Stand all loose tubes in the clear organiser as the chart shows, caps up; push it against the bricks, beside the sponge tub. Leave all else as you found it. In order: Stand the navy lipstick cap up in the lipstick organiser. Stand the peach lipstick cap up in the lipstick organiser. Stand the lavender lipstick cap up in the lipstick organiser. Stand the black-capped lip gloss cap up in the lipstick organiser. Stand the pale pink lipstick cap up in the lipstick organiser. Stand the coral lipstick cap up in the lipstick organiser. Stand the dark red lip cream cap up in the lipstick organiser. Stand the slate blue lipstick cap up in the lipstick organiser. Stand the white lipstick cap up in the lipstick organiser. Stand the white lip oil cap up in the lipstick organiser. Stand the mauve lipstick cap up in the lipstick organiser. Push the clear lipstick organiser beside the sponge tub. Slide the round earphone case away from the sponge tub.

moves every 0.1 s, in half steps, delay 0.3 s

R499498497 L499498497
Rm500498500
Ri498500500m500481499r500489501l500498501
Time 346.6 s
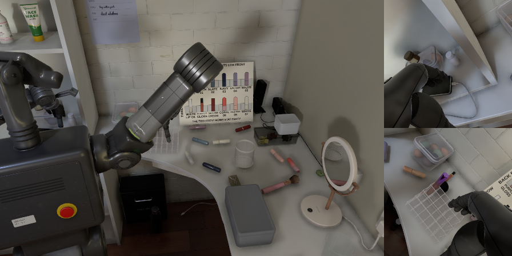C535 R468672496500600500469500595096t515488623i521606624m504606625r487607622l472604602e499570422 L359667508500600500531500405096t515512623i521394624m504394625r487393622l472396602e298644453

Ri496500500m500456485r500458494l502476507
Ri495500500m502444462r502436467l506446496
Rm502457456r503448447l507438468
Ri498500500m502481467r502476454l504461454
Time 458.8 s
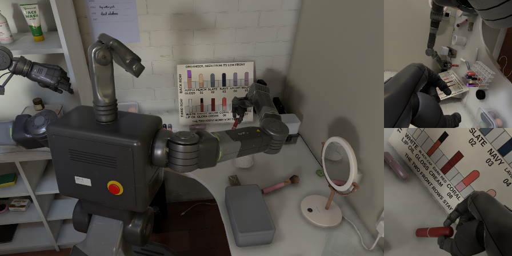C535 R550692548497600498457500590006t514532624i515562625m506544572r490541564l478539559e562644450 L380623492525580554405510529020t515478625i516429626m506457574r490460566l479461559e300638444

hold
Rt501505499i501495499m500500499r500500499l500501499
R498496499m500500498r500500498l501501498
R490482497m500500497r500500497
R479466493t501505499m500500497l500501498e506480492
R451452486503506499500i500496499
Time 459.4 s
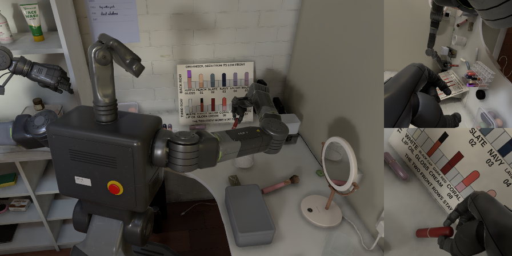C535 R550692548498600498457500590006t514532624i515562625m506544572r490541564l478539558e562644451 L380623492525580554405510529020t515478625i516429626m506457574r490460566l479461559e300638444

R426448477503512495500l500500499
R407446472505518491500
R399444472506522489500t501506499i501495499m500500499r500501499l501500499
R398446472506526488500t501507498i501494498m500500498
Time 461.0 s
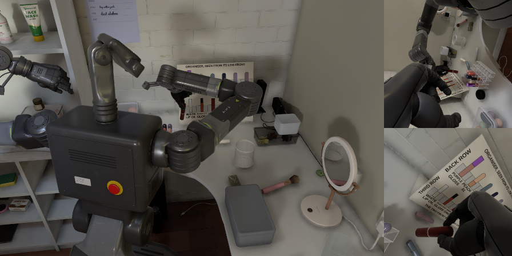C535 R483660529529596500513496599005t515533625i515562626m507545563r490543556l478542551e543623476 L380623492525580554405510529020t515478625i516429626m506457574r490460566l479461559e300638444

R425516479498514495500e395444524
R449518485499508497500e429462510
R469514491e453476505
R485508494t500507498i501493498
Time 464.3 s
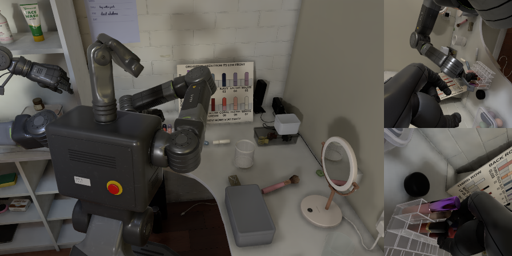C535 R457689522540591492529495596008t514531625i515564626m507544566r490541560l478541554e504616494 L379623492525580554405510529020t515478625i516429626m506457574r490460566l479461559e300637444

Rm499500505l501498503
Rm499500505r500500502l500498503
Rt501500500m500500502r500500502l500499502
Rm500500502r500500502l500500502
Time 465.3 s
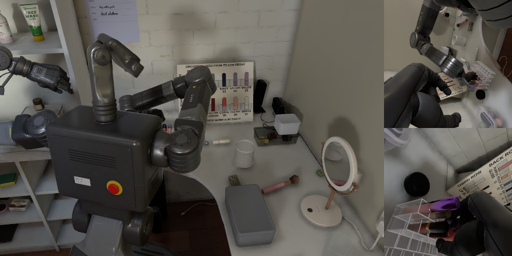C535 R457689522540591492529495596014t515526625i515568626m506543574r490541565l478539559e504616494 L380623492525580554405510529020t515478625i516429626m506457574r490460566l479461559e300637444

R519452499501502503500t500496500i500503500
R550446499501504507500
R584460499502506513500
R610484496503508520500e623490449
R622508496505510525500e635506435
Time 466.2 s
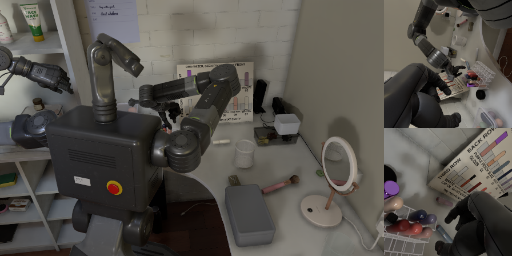C535 R479681522525597493535497593020t515522625i515571626m506543574r490540566l478539559e536612480 L380623492526580554405510529020t515478625i516429626m506457574r490460566l479461559e300638444

R611544495509510523500e588540395
R593544494507508517500e560532416
R567538497503506511500
R541528499
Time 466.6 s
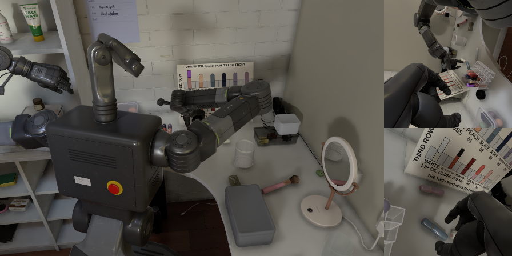C535 R502688522507600497544499590020t515522625i515571626m506543574r490540566l478539559e557621460 L380623492526580554405510529020t515478625i516429626m506457574r490460566l479461559e300638444

hold
R506502501502500501500
hold
hold
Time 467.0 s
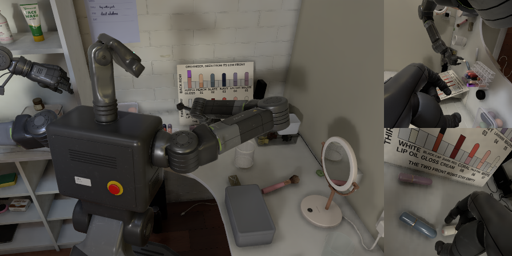C535 R513695521500600499547501588020t515522625i515571626m506543574r490540566l478539559e562624453 L380623492525580554405510529020t515478625i516429626m506457574r490460566l479461559e300638444

R491510504
R486524509
R486540509501500498500
R492546507
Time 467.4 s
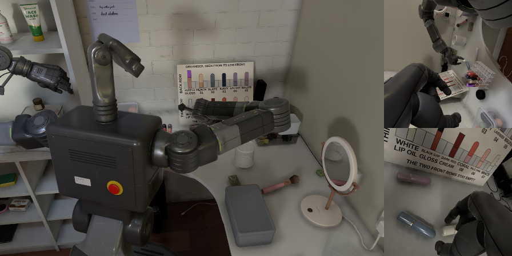C535 R514695521499600500547500588020t515522625i515571626m506543574r490540566l478539559e562625452 L380623492525580554405510529020t515478625i516429626m506457574r490460566l479461559e300638444

R495542502
R500532500e495512509
R501520498
R500512500
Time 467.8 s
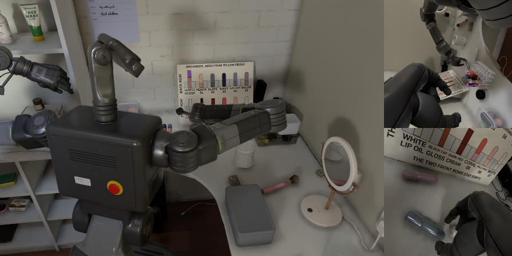C535 R511703523500600500547500588020t515522625i515571626m506543574r490540566l478539559e560629457 L380623492525580554405510529020t515478625i516429626m506457574r490460566l479461559e300638444

hold
hold
Ri500501499
hold
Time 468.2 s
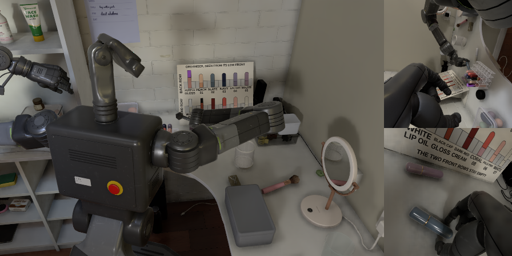C535 R511707523500600500547499588020t515522625i515570626m506543574r490540566l478539559e560630457 L380623492525580554405510529020t515478625i516429626m506457574r490460566l479461559e300638444

hold
R501500498
R501500498497500501500t501504500i500499501
Rt501506500i500497501
Ri500496500
R501500498t500505500i500494500
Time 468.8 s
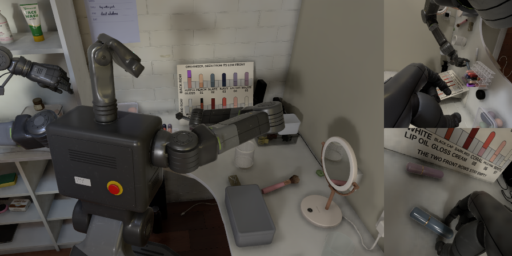C535 R511707523500600500547500588020t515523625i515571625m506543574r490540566l478539559e560630457 L380623492525580554405510529020t515478625i516429626m506457574r490460566l479461559e300638444

Rt500505500i500493500
Ri500494500
Rt499504500i500493500
Rt500504500i501492500
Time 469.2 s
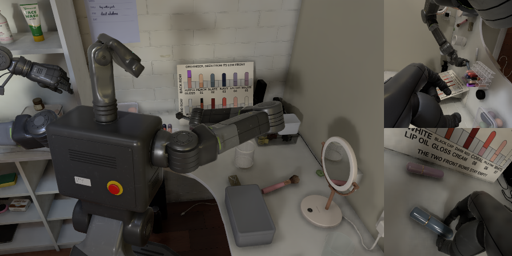C535 R511707523500600499547501588010t515530625i515567626m506543574r490540566l478539559e560630457 L380623492525580554405510529020t515478625i516429626m506457574r490460566l479461559e300638444

Rt500501499i501496499
Rm500500499r500500499
R501500498l501501499
R500490500
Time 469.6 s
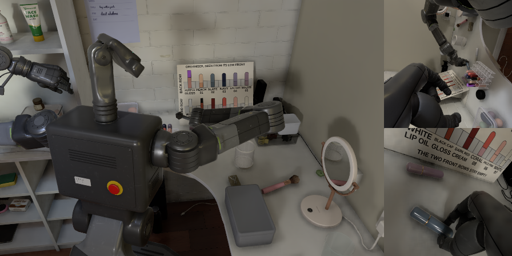C535 R511706523500600500547500588006t515532625i515564627m506543574r490540566l478539559e560630457 L380623492525580554405510529020t515478625i516429626m506457574r490460566l479461559e300638444

R497478501m500500499
R492462507503500504500
R484452510507500508500
R475450514509500514500
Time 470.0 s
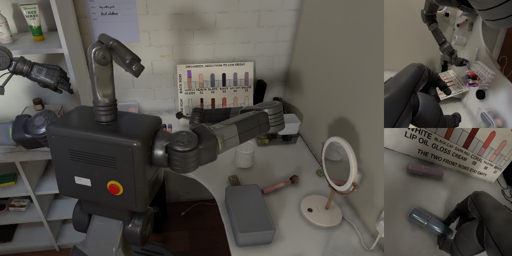C535 R511705523500600499547501588007t515531624i516563626m506543573r490540565l479540559e560629457 L380623492525580554405510529020t515478625i516429626m506457574r490460566l479461559e300638444

R468452517510500516500e501482498
R464462522509500518500
R459472522508500515500
R463484519505500512500
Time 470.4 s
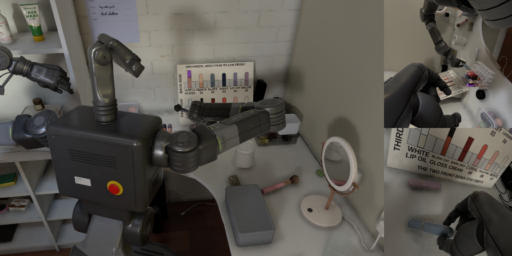C535 R507697525494600503547500588007t515531624i516563626m506543573r490540565l479540558e560627456 L380623492525580554405510529020t515478625i516429626m506457574r490460566l479461559e300638444

R472492515504500509500
R486496509
hold
Rr500500499
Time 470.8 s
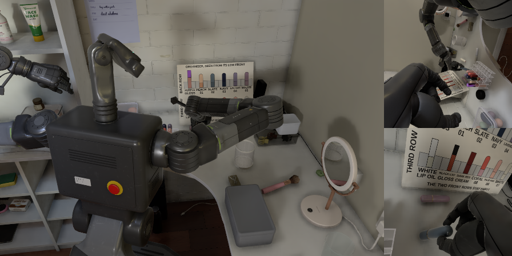C535 R498692530484598508547501588007t515531624i516562626m506543573r490540565l479540558e558626459 L380623492525580554405510529020t515478625i516429626m506457574r490460566l479461559e300638444

hold
hold
Ri499499500
hold
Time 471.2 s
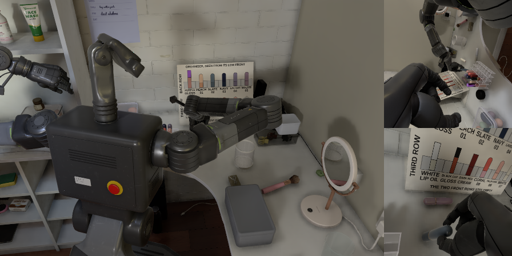C535 R498692530483598508547501588007t515531624i516562625m506543573r490540564l479540558e558626460 L380623492525580554405510529020t515478625i516429626m506457574r490460566l479461559e300638444

hold
hold
Rt501506499i501496499m500500499l500500499
R501496498t501509498i501492498m500500497r500500497l500500498
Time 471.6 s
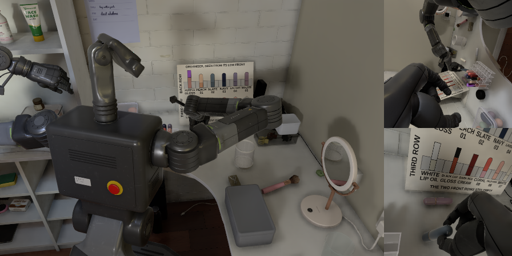C535 R498692530483598508547501588006t515531624i515562626m506543573r490540564l479540558e558626460 L380623492525580554405510529020t515478625i516429626m506457574r490460566l479461559e300638444

R498478499500498500500i501492497
R494456499500496500500t501509498i501491497m500500497r500500497l500500498
R484438501500484496500t501509498m500500497r500500497l501501498e496462500
R478434500499472493500m500500497l501501498e497456496
R471434499498462490500m500500497r500501497l500501498e495454497
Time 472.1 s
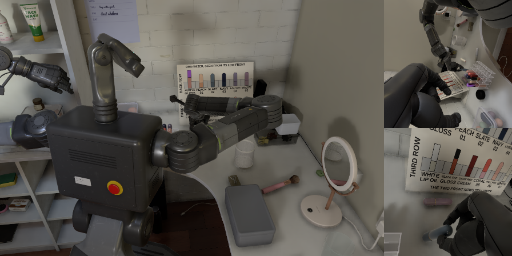C535 R497690530483598508546501589006t515532624i515562626m506543570r490540562l479540556e558626459 L380623492525580554405510529020t515478625i516429626m506457574r490460566l479461559e300638444

R471440499497460492500
R471446499499458493500m500500497r500501498l500500498
R471450499500458491500
R470452498500460491500m500501497r500501498l500501498
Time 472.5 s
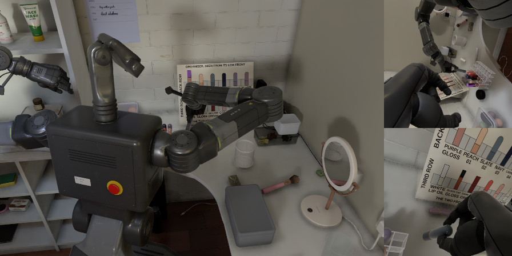C535 R493677530487599505528499596006t515532624i515562625m507544567r490540559l479541554e557618459 L380623492525580554405510529020t515478625i516429626m506457574r490460566l479461559e300638444

R467454499502460492500
R465458498502460492500
R463464497503460490500r499501499l500500499
R461466498504460493500e487478511
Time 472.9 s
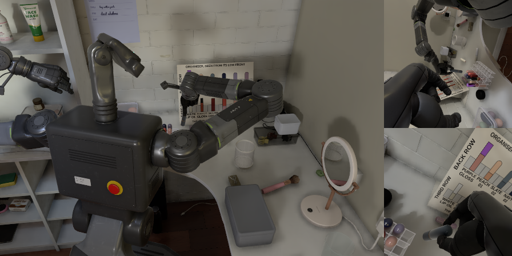C535 R486667529492600502497498600006t515532624i515562625m507544563r490542557l478542552e556612459 L380623492525580554405510529020t515478625i516429626m506457574r490460566l479461559e300637444

R458468498504460493500
R453472496505460494500
R448478496506460492500
R444488496505460494500
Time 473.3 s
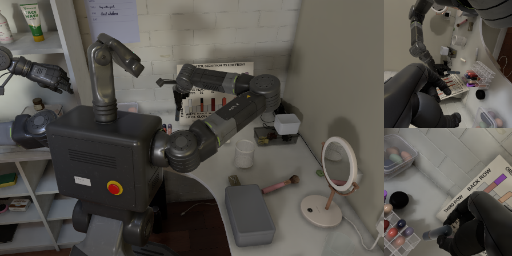C535 R480661529497600502474497596006t516532624i515562625m507545563r490542556l478542551e554609460 L380623492525580554405510529020t515478625i516429626m506457574r490460566l479461559e300638444

R442498495505460494500
R444512496505462494500
R448522496506466497500
R459526497504478497500e480510526
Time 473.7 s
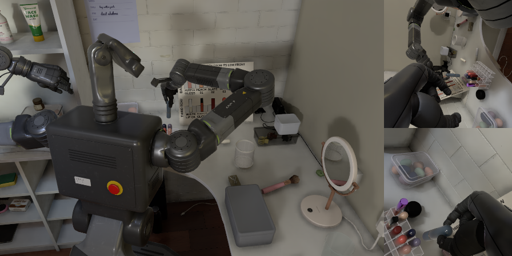C535 R467658528502600506445496584006t516532624i515562625m507545563r490542556l478542551e549607466 L379623492525580554405510529020t515478625i516429626m506457574r490460566l479461559e300638444

R472524497503488499500e484506519
R486514497e490502511
R496506498e498504504
hold
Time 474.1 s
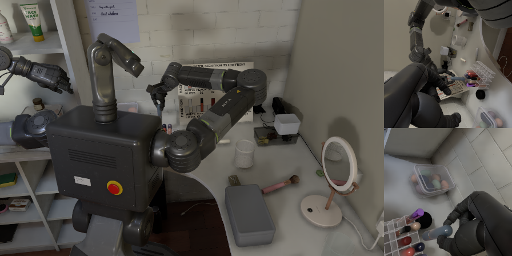C535 R459662528503600509432495573006t516532624i515562625m507545563r490542556l478542551e546609470 L380623492525580554405510529020t515478625i516429626m506457574r490460566l479461559e300638444

R503498499
hold
R501506498498500499500
R501522498496502495500
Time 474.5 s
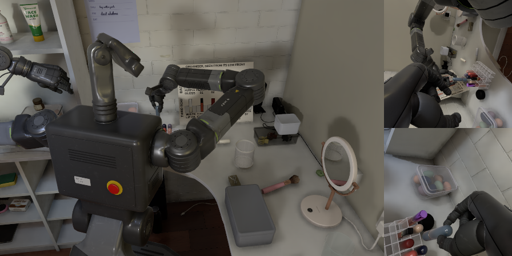C535 R458663528503599510431495573006t516532624i515562625m507545563r490542556l478542551e545609472 L380623492525580554405510529020t515478625i516429626m506457574r490460566l479461559e300637444

R500538500497502494500
R500546500
R503548499499500497500
R503542499e498520508
R503542499e499516506
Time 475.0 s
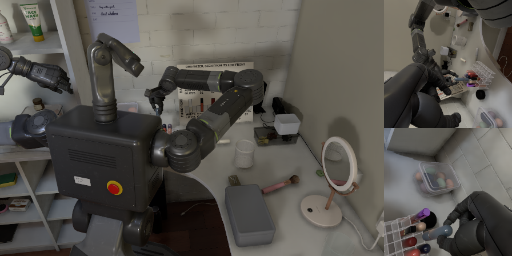C535 R458667527505600508432498573006t516532624i515562625m507545563r490542556l478542551e543610473 L380623492525580554405510529020t515478625i516429626m506457574r490460566l479461559e300637444

R501546498e495522509
R501548498e498526508
R501540498
R503524499t501505499i501496499
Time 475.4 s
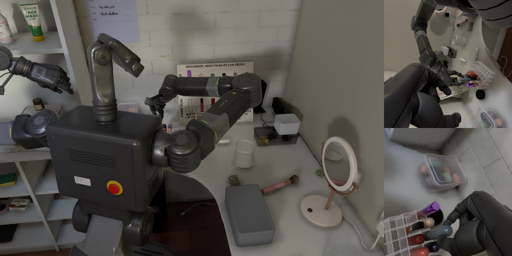C535 R458677528507599507432499573006t516532624i515562625m507545563r490542556l478542551e543616475 L380623492525580554405510529020t515478625i516429626m506457574r490460566l479461559e300637444

R501510498t499500500i500499500
Rt500499500i500501500
Rt500498500i500502500
Rt500498500i500502500
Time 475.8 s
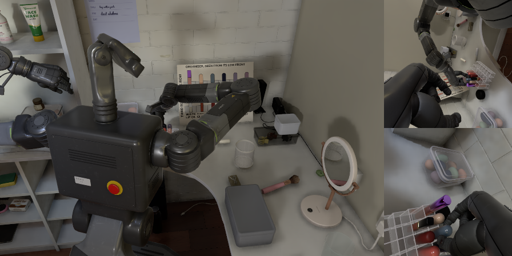C535 R458684527507599507432499573007t516532624i515562626m507545563r490542556l478542551e543619476 L380623492525580554405510529020t515478625i516429626m506457574r490460566l479461559e300638444

Rt500497500i500503500
Rt500496500i499504500
hold
Ri500501500m500499502r500499502l500499501
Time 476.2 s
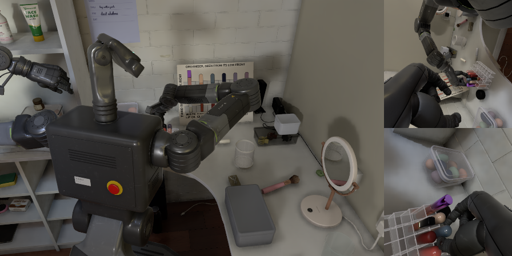C535 R458685527507599507432499573010t515530625i515564626m507545563r490542556l478542551e543619476 L380623492525580554405510529020t515478625i516429626m506457574r490460566l479461559e300638444

Rm500499506r500499504l500499504
Rm500498507r500498508l500499503
Rm500500504r500499506l501499505
Rm500500502r500500504
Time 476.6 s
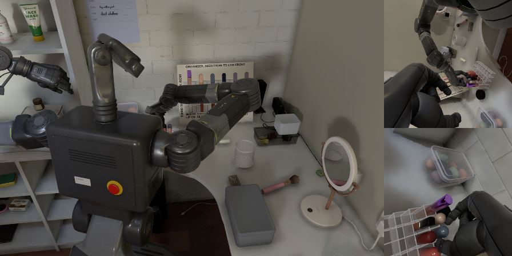C535 R458685527507599508432499573015t515526625i515568626m507544563r490542556l478542551e543619476 L380623492525580554405510529020t515478625i516429626m506457574r490460566l479461559e300638444

Rm500500502r500500502l500500503
Rm500499503r500500502l500500502
R503496499m500499503r500500502
R503480499m500500502l501500501
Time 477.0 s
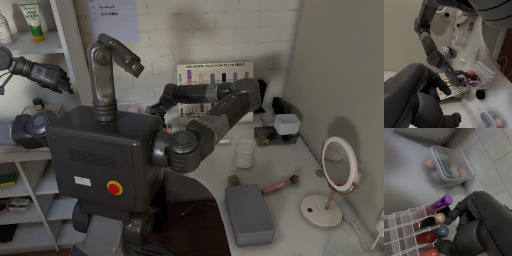C535 R458685527507599508432499573015t515526625i515568626m507543569r490540563l478540556e543619476 L380623492525580554405510529020t515478625i516429626m506457574r490460566l479461559e300638444

R507462499t500498500i500502500l501500501
R530454498499502502500t500497500i500503500m500501501
R560456497499506502500t500497500l500499501
R590470497499514502500m499501501e550488443
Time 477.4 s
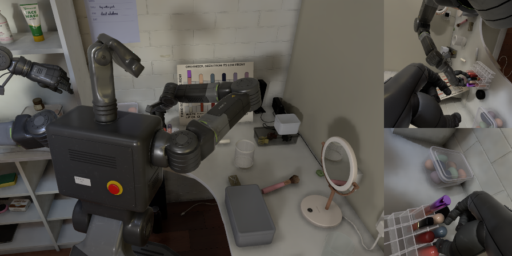C535 R458681527507599508432499573014t515526625i515568626m507542573r490541566l478540558e543617475 L380623492525580554405510529020t515478625i516429626m506457574r490460566l479461559e300638444

R606484496499520502500e555496434
R613502496496524503500e555504429
R614510498495526504500e549514431
R612520497495526504500e544518433
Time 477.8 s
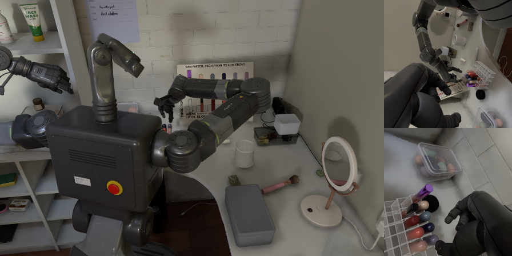C535 R473675527506600507438499579019t515523625i515571626m506543574r490541566l478539559e552615465 L380623492526580554405510529020t515478625i516429626m506457574r490460566l479461559e300638444

R610528496498528504500e538522436
R609532498498528504500
R609536498498530504500
R607538497498528504500
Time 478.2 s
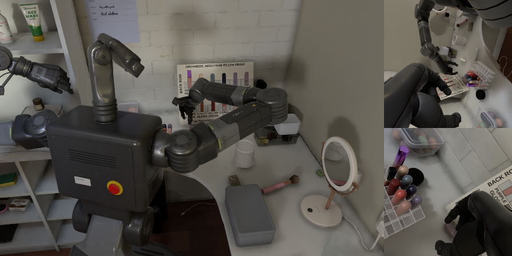C535 R492678527504600503451499587019t515523625i515571626m506543574r490541566l478539559e560617455 L380623492525580554405510529020t515478625i516429626m506457574r490460566l479461559e300638444

R607540497498528504500
R607540497498526504500
R603540497498524504500e512514459
R594536497499520502500
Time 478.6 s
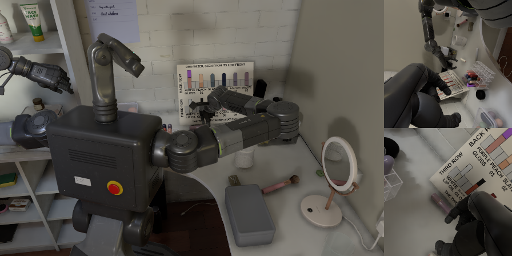C535 R513685527502600502469499595019t515523625i515571626m506543574r490541566l478539559e566622443 L380623492525580554405510529020t515478625i516429626m506457574r490460566l479461559e300638444

R580530499499514502500
R560522497499508502500
R539512498
R521504499
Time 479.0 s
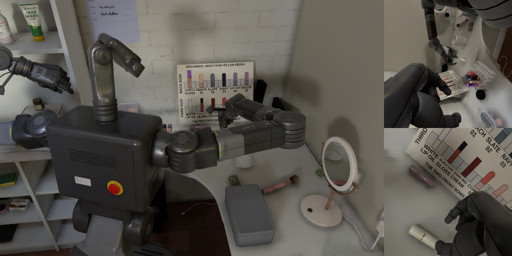C535 R533693526500600500484500599019t515523625i515571626m506543574r490541566l478539559e569626434 L380623492525580554405510529020t515478625i516429626m506457574r490460566l479461559e300637444

R506500501501500498500
hold
hold
hold
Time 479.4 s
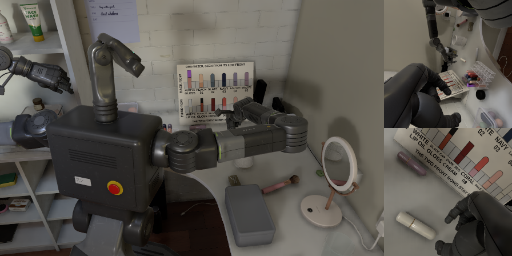C535 R540696526499600500486500599019t515523625i515571626m506543574r490541566l478539559e570628431 L380623492525580554405510529020t515478625i516429626m506457574r490460566l479461559e300637444

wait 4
R489510499
R483524498
R481538497
R489544499
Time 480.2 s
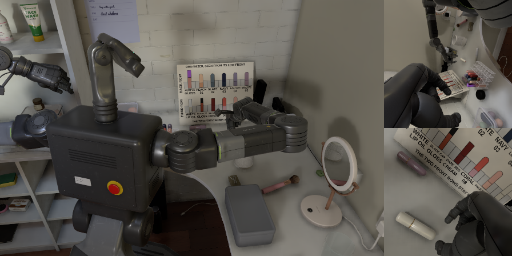C535 R539696526500600500486500599019t515523625i515571626m506543574r490541566l478539559e570628431 L380623492525580554405510529020t515478625i516429626m506457574r490460566l479461559e300637444

R494540499
R498532499
R500520500
R500510500e498496508
